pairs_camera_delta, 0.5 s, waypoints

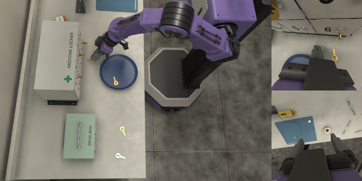R -125 -787 1124, -10 29 95, -3 -96 29, 94. L -194 -155 1134, -62 49 61, -4 -80 60, 1. Camera 1090, 10 -29 -95

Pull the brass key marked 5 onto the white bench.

R: position x=+0 y=+0 z=+0 | L: position x=+0 y=+0 z=+14 rotation rx=-1.6 ry=+1.6 rz=-1.2 grip=-1
